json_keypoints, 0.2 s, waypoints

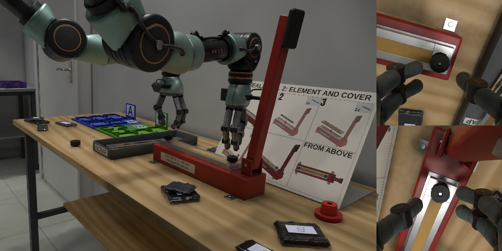R 620 -146 125, 0 1 -100, -92 -40 0, 36, tips 0 -27 145, 12 26 147, -12 26 147. L 621 134 125, 0 0 -100, -21 98 0, 36, tips 0 27 145, 12 -26 146, -12 -26 146. Base. Camera -8 -686 324, 64 74 -19, 76 -65 4
{"right": {"points": [619.9, -146.7, 245.0, 645.8, -134.9, 125.1, 594.3, -157.1, 124.9], "thumb": [0.0, -27.0, 145.1], "index": [11.5, 26.4, 146.9], "middle": [-11.5, 26.0, 146.6]}, "left": {"points": [621.0, 133.8, 245.2, 615.3, 161.1, 125.1, 627.3, 106.3, 125.2], "thumb": [0.0, 27.4, 145.4], "index": [11.5, -25.9, 146.4], "middle": [-11.5, -25.8, 146.4]}, "base": [0.0, 0.0, 0.000]}

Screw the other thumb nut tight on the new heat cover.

{"right": {"points": [620.3, -145.8, 250.8, 643.3, -129.9, 130.7, 597.4, -162.4, 130.8], "thumb": [0.0, -27.7, 145.0], "index": [11.5, 26.9, 146.4], "middle": [-11.5, 25.6, 146.7]}, "left": {"points": [621.4, 133.6, 251.0, 610.1, 159.0, 131.0, 633.1, 108.0, 131.0], "thumb": [0.0, 27.8, 145.4], "index": [11.5, -25.8, 146.5], "middle": [-11.5, -25.7, 146.4]}, "base": [-0.1, 0.0, 0.000]}
